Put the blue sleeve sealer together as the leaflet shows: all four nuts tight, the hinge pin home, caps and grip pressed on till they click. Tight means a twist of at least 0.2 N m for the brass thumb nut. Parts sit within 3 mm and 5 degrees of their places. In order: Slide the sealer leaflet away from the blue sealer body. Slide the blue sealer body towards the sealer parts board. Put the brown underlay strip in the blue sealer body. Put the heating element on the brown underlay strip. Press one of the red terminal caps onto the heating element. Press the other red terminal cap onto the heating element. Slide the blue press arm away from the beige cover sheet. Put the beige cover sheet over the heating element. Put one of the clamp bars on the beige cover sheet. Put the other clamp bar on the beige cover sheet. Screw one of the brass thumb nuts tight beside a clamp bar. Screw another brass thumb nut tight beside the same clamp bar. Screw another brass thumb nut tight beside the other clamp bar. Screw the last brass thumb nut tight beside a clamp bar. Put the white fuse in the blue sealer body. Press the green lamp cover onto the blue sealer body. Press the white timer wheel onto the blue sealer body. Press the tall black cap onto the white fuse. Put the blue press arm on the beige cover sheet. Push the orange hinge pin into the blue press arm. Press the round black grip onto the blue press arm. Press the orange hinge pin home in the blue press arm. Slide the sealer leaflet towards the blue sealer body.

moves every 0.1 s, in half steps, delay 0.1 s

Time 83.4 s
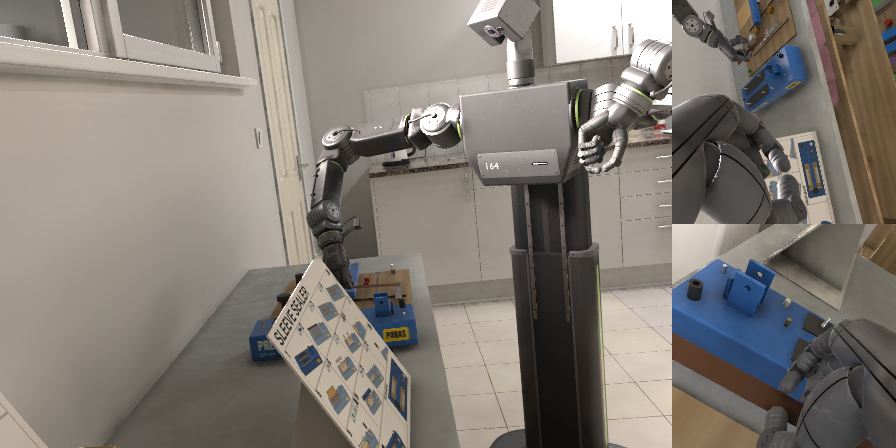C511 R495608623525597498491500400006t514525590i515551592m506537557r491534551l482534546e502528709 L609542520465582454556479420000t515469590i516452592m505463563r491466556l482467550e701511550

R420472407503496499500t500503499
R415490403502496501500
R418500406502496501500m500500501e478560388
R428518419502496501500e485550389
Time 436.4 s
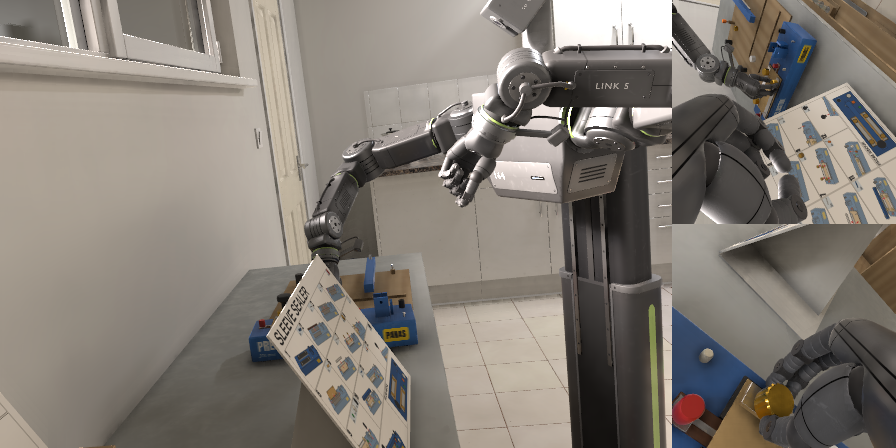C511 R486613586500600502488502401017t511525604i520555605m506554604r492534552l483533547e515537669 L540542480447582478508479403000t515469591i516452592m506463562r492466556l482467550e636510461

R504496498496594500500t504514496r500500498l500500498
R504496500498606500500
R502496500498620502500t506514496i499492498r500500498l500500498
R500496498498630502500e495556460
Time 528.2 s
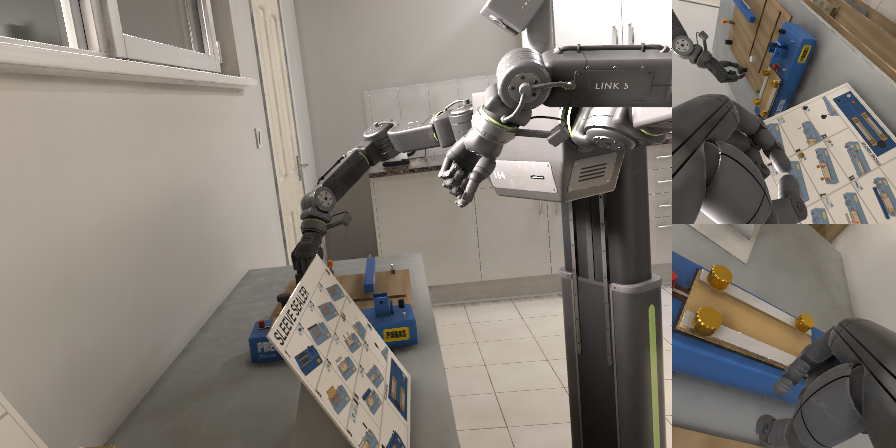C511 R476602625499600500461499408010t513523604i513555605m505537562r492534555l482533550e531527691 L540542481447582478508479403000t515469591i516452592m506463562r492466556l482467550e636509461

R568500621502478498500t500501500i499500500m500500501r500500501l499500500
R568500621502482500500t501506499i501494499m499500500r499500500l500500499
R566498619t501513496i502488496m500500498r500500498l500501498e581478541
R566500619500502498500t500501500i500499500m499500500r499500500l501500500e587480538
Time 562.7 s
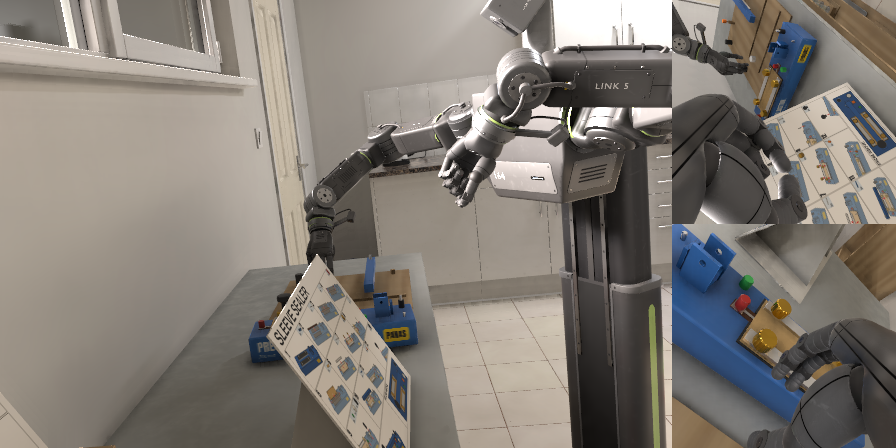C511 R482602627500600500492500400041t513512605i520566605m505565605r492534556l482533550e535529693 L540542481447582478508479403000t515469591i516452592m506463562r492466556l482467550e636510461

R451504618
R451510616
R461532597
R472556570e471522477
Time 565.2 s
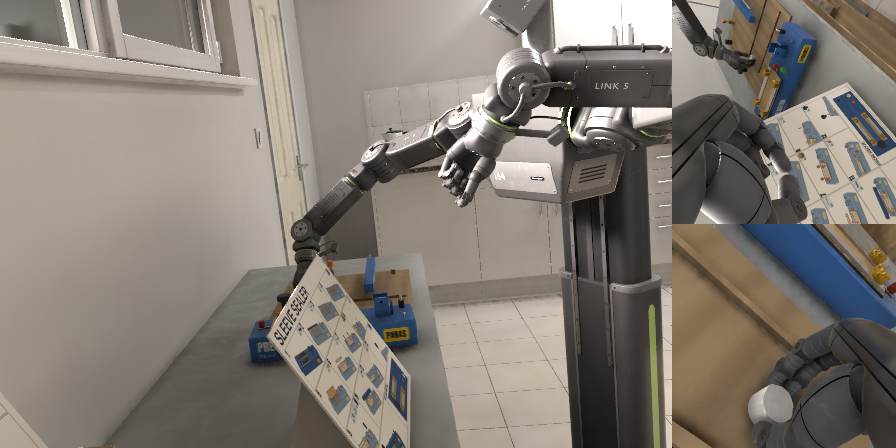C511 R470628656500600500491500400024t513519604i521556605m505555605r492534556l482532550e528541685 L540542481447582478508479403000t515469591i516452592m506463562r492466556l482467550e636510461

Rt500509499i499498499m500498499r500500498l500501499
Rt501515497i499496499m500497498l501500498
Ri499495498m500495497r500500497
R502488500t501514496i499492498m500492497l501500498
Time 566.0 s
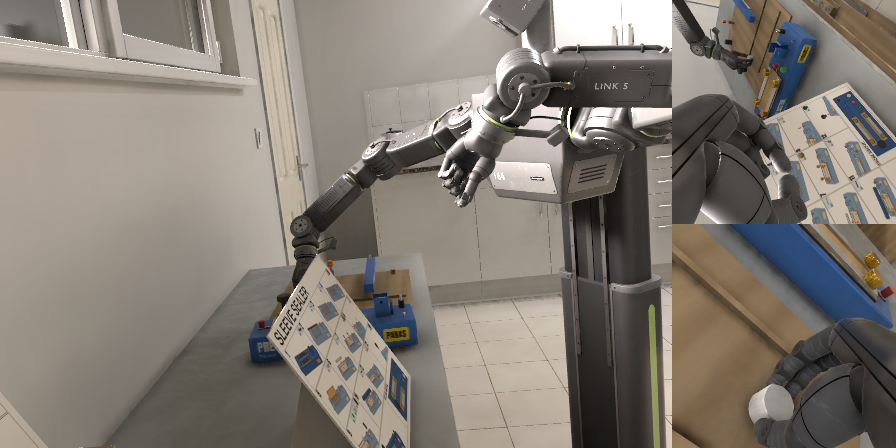C511 R469624656500600500491500400021t513521604i520555606m505554605r492534552l483533547e529538687 L540542481447582478508479403000t515469591i516452592m506463562r492466556l482467550e636510461

R514380484500494498500r500500498l500500498
R532388460500484498500
R551406436500474498500
R569428414500466500500t500514497i499493498r500501498l500501499
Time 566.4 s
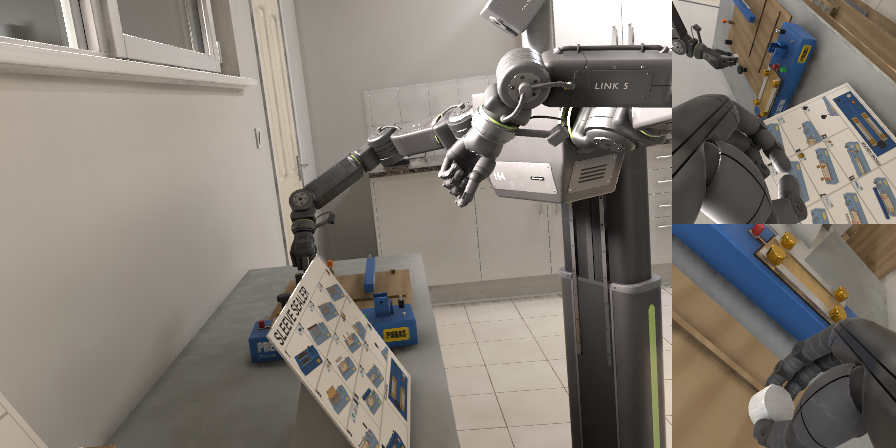C511 R471605654500600500494500400021t513521604i520554606m505554605r492533550l482533545e535529693 L540542481447582478508479403000t515469591i516452592m506463562r492466556l482467550e636510461

R577442402500462500500
R579448396500460500500
R581452396498458498500
R582460394498462498500
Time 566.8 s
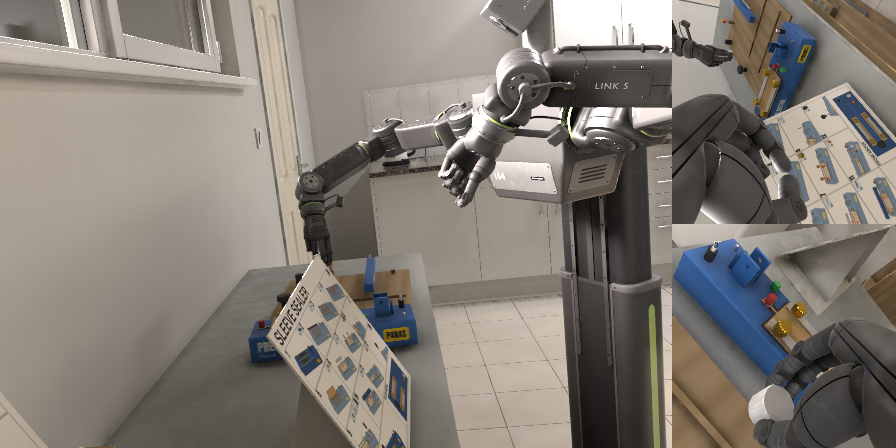C511 R483593638499600501515501401021t513521604i520554606m505554605r492534548l482534544e538526696 L540542481447582478508479403000t515469591i516452592m506463562r492466556l482467550e635510461

R584470392498470498500
R584492392e472504481
R584514392500498498500e471510477
R582532392498508498500
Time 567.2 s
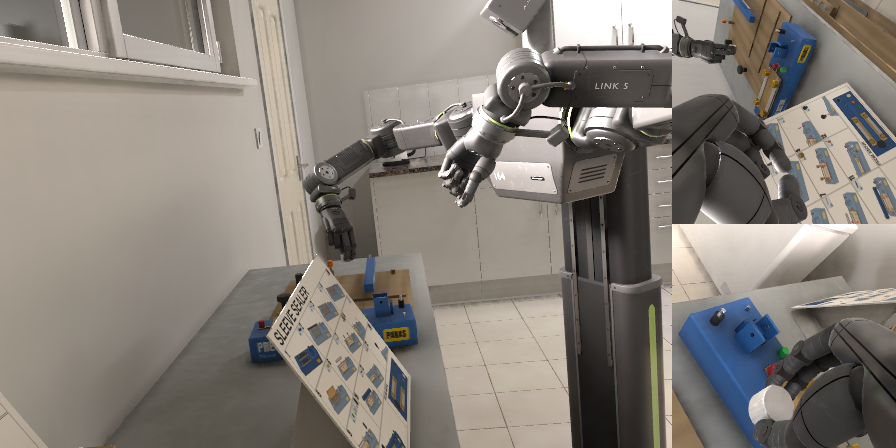C511 R497588620499600501533501406021t513521604i520554606m505554605r492534548l482534544e535526694 L540542481447582478508479403000t515469591i516452592m506463562r492466556l482467550e635510461

R582542394498514498500
R582546394498516498500
R583548396498518498500
R575552403498516500500
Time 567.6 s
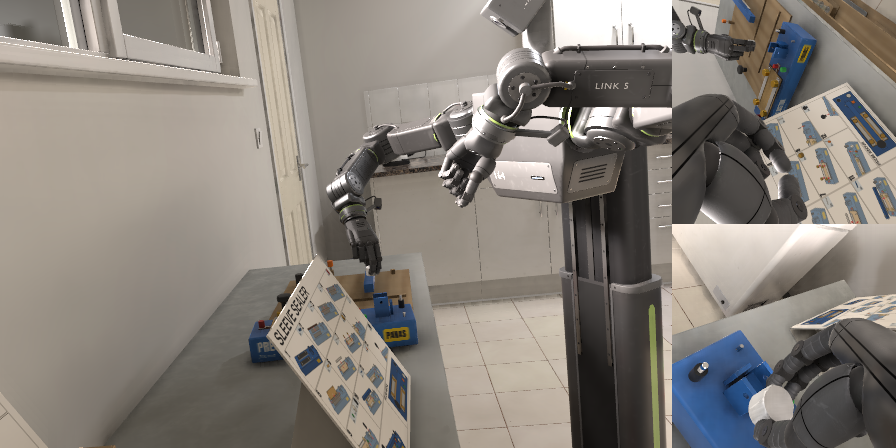C511 R511595602499600501527501404021t512521604i520554606m505554605r492534548l482534544e529530689 L540542481447582478508479403000t515469591i516452592m506463562r492466556l482467550e635509461

R567556416496514500500
R550558442496510500500
R529554469e482530468
R513540488t502514496r500501499l500501499
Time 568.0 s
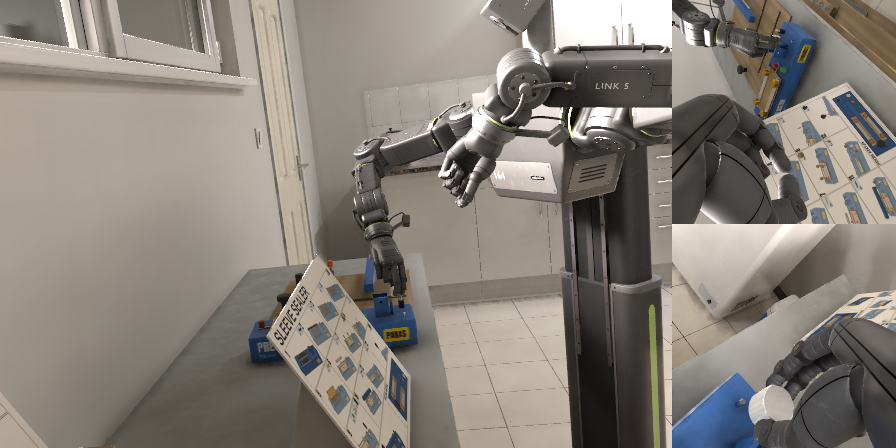C511 R522604587499600501519501402021t512521604i520554606m505554605r492534548l482534544e523538680 L540542480447582478508479403000t515469591i516452592m506463562r492466556l482467550e636509461

hold
hold
hold
hold
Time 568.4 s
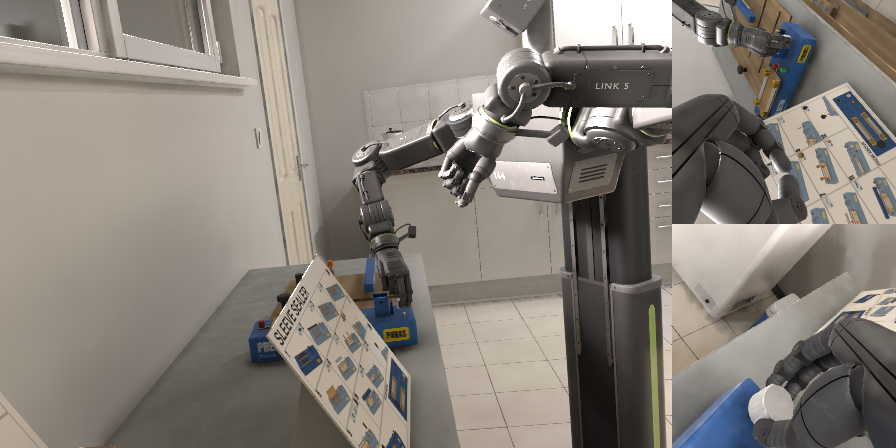C511 R523609585500600500518500402021t513521604i520554606m505554605r492535547l482535543e522540678 L540542480447582478508479403000t515469591i516452592m506463562r492466556l482467550e636510461

R502504500
R502510498498500500500
R502514498496500500500
R502512500
R500510502
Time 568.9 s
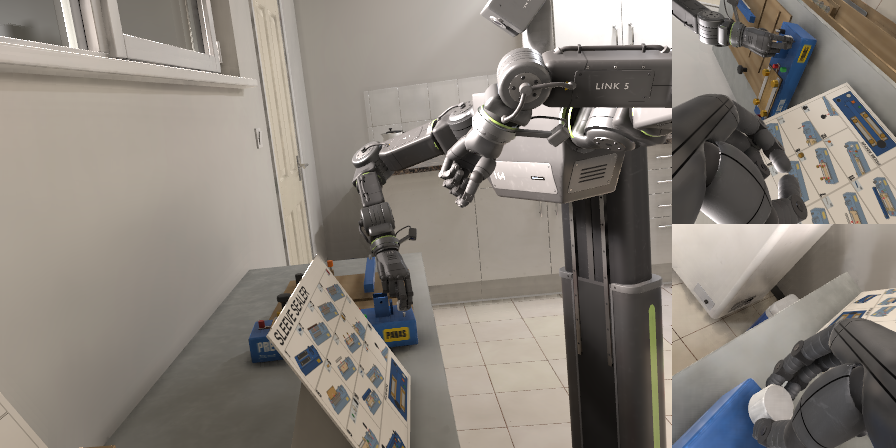C511 R523610585500600499518499402021t513521604i520554606m505554605r492535547l482535543e522541677 L540542480447582478508479403000t515469591i516452592m506463562r492466556l482467550e636510461

R500508500
R502506500
R504506500
R504504502
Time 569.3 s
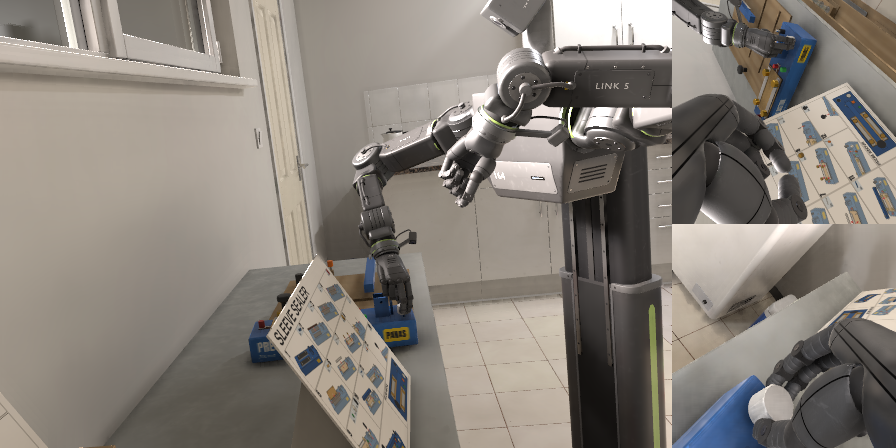C511 R523612585499600498518498402021t513521604i520554606m505554605r492535547l482535543e522542677 L540542480447582478508479403000t515469591i516452592m506463562r492466556l482467550e636510461

R502506502
hold
R500506502
R500506502
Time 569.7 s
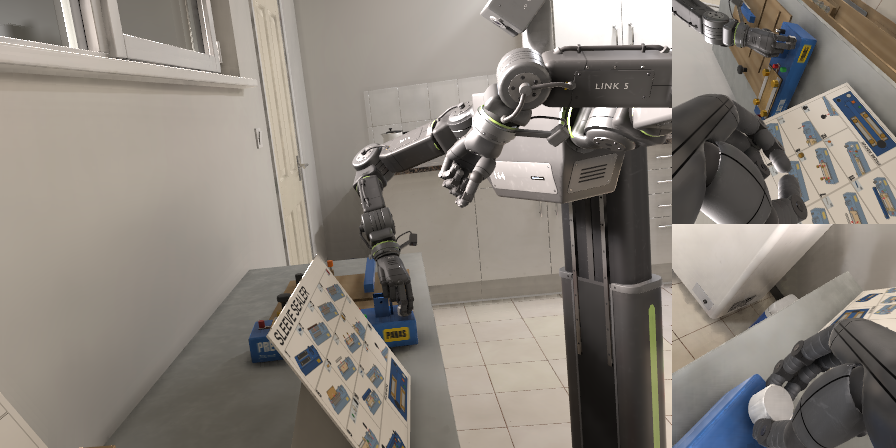C511 R523613585499600498518498402021t513521604i520554606m505554605r492535547l482535543e522542677 L540542480447582478508479403000t515469591i516452592m506463562r492466556l482467550e636510461

R502506502
R502506500
R502506500
R502506502
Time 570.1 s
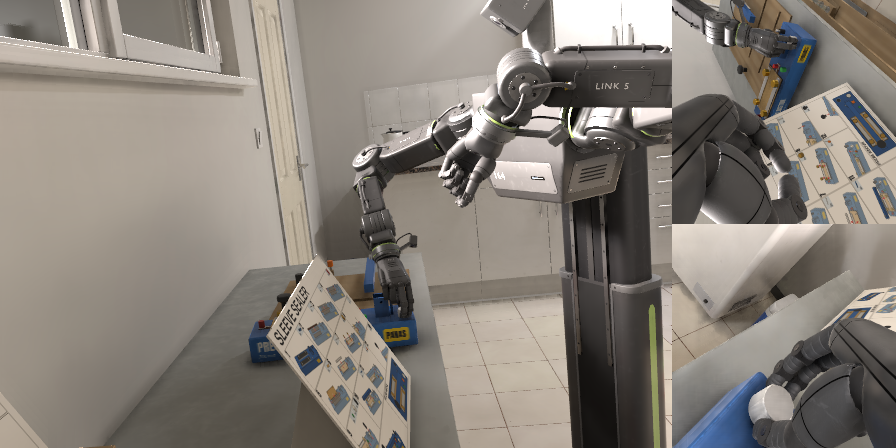C511 R523614585499600498518498402020t513521604i520554605m505554605r492535547l482535543e522543677 L540542480447582478508479403000t515469591i516452592m506463562r492466556l482467550e636510461

Rt500514496m500495498r499501500
hold
hold
R500506502t501519495i499492498m499492498
R500508500t502526491i498488496m499488496
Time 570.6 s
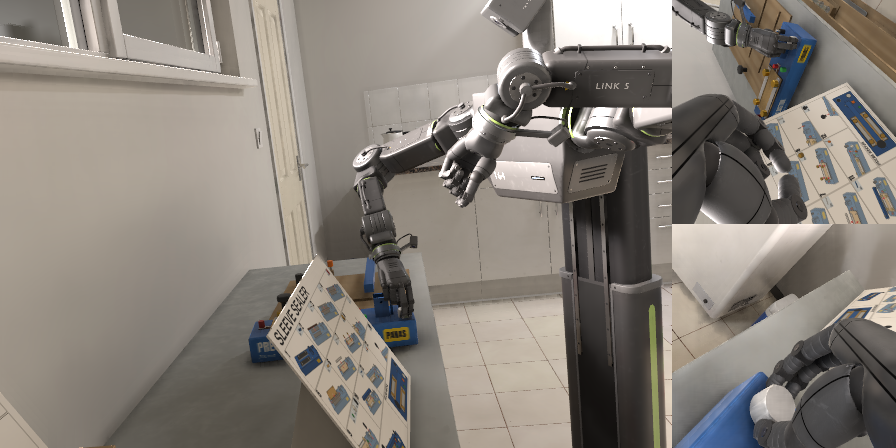C511 R523614585499600498518498402020t513521604i520554605m505554605r491536547l482535543e522543676 L540542480447582478508479403000t515469591i516452592m506463562r492466556l482467550e635510461

Rt502527491
R500510500m500488495
Rt502527490
hold
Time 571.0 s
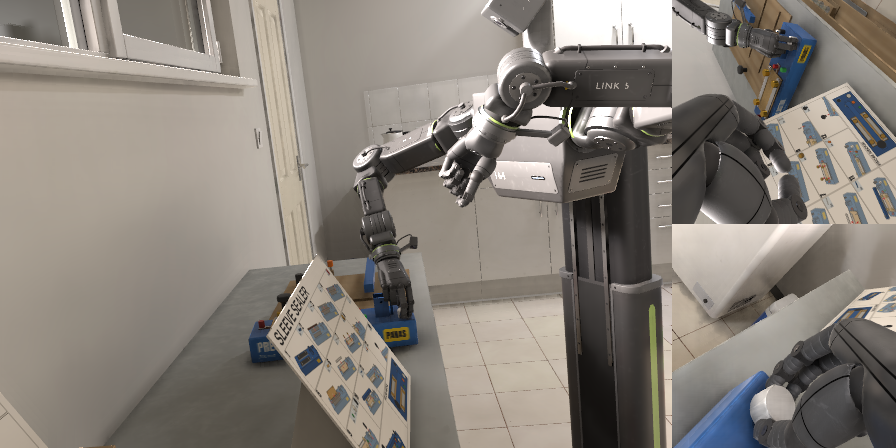C511 R523615585499600498518498402019t513521604i520553605m505553605r491536547l482535543e522543676 L541542481447582478508479403000t515469591i516452592m506463562r492466556l482467550e635510461

R500510502
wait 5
R502500500
R502492500
R502490500
hold
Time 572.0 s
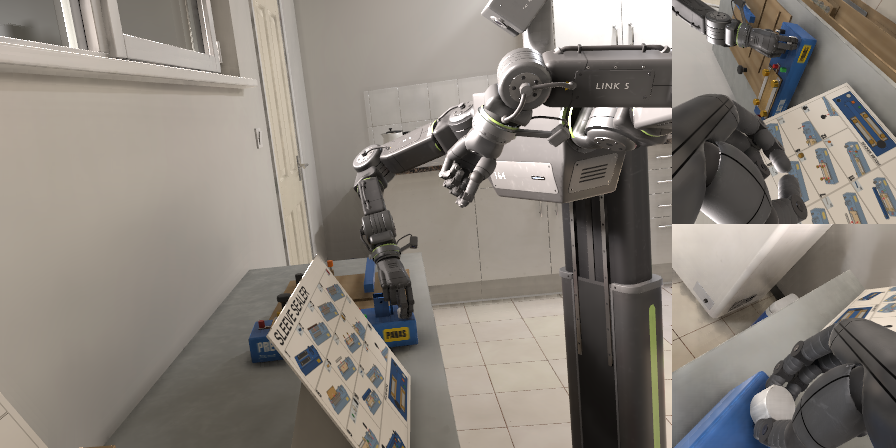C511 R523615585499600498518498402019t513521604i520553605m505553605r491536547l482535543e522543676 L540542480447582478508479403000t515469591i516452592m506463562r492466556l482467550e635510461

hold
hold
R504498502
hold
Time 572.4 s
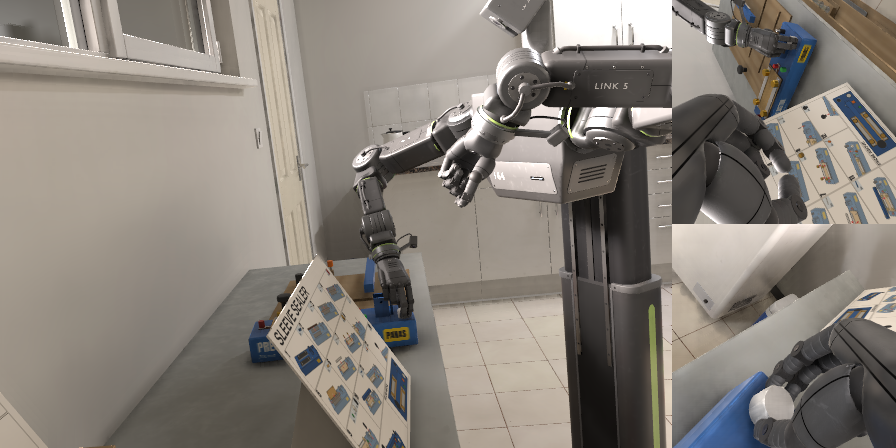C511 R523614585499600498518498402019t513521604i520553605m505553605r491536547l482535543e522543677 L540542481447582478508479403000t515469591i516452592m506463562r492466556l482467550e636510461

hold
R502498500
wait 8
Rt502522493i499490497m500490496
R502496500t501509498i500496499m500496499
R500492500t500499500i500501500m500501500
Rt500499500
Rt500499500i499502500m500502500
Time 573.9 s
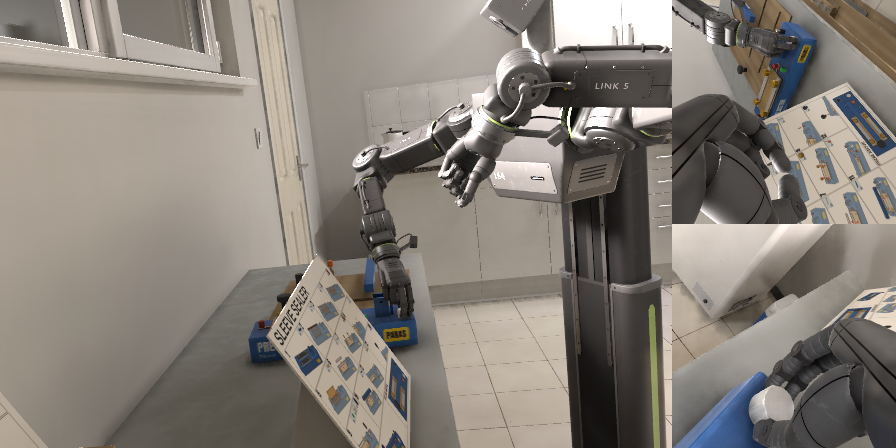C511 R523614585499600498518498402021t513520605i521554605m505554606r491536547l482535543e522543677 L540542480447582478508479403000t515469591i516452592m506463562r492466556l482467550e636510461

Rt500499500i499502500m500502500
R502498502t500497500i500506500m500506500r500500501l500500501
Rt500496500i500507500m500506500l500500502
Rt500497500i500505500m500505500r500498505l500499503
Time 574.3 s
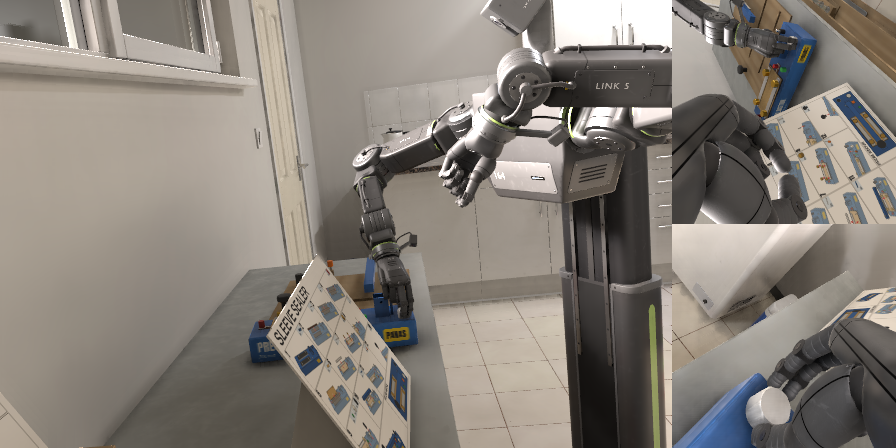C511 R523614585499600498518498402027t513517605i520557606m505557606r491536547l482535543e522542677 L540542480447582478508479403000t515469591i516452592m506463562r492466556l482467550e636510461

Rt500500499r500499503l501498505
Rt500501500l500499503
Rt500502500r501499503l500500502
Rl500500501
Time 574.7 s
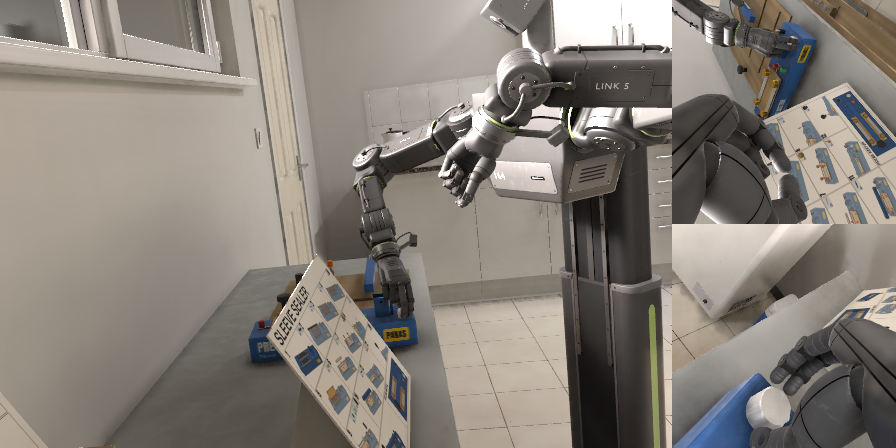C511 R523614585499600498518498402034t513516604i520562606m505562606r491535551l482533547e522542677 L540542480447582478508479403000t515469591i516452592m506463562r492466556l482467550e636510461

hold
R502496502r500500502l501499502
R502490502
R502482500
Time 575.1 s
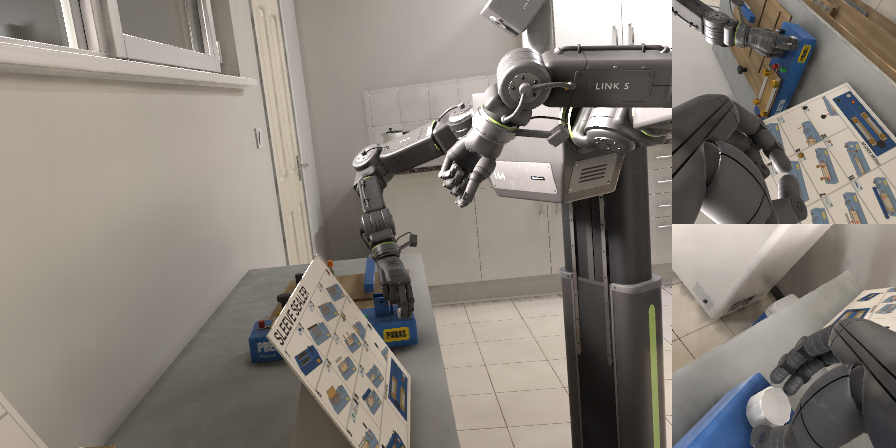C511 R523614585499600498518498402033t513517604i520562606m505562606r492533554l482533549e522542677 L540542480447582478508479403000t515469591i516452592m506463562r492466556l482467550e636510461

R502474500
R502470500
R500476502
R500486502
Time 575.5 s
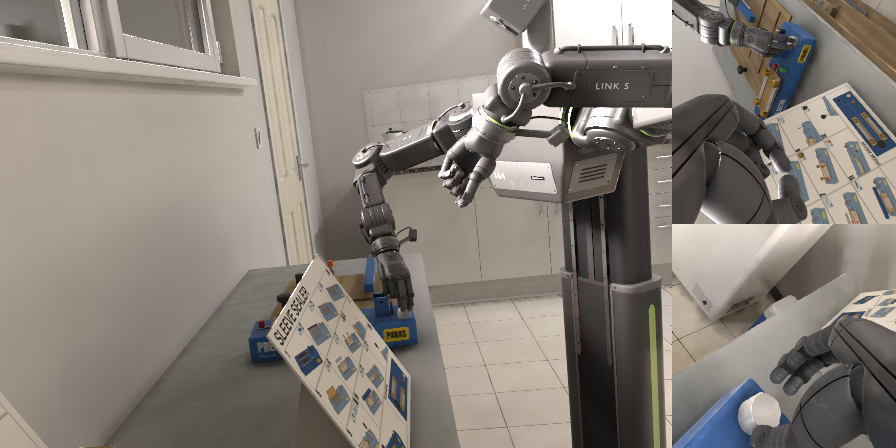C511 R523610585499600498518498402033t513517604i520562606m505562606r492534555l482532550e522541678 L540542480447582478508479403000t515469591i516452592m506463562r492466556l482467550e636510461

hold
hold
hold
R502484502t500498500i500502500m500502500
R500466504500502500500
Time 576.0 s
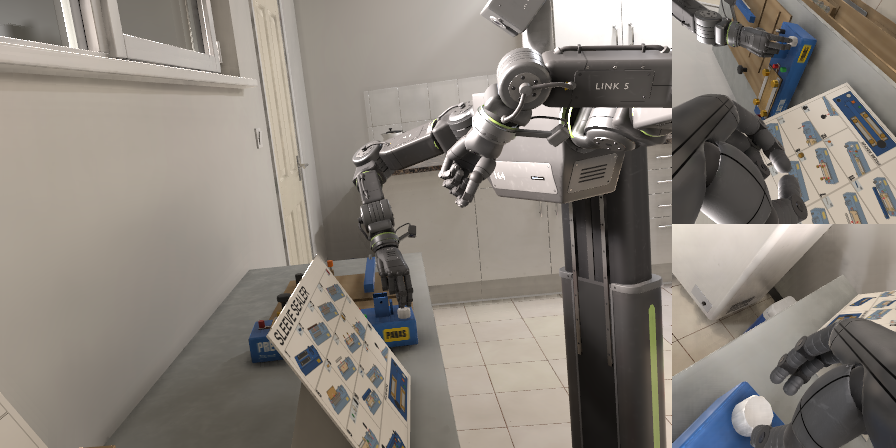C511 R523608585499600498518498402033t513517604i520562606m505562606r492534555l482532550e522540678 L540542480447582478508479403000t515469591i516452592m506463562r492466556l482467550e636510461

R492446521500510500500
R483442540500518500500
R470454568500530500500
R462476587500540500500
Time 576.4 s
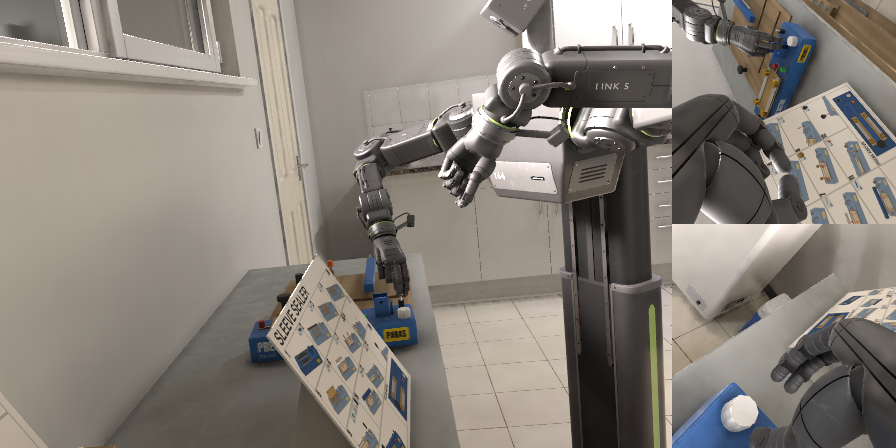C511 R522601587499600498513498401036t513515604i520564606m505564606r492534555l482532550e524536682 L540542480447582478508479403000t515469591i516452592m506463562r492466556l482467550e636510461

R455492598500544500500
R453500602500546500500
R453500602502546500500
R453500602502546500500
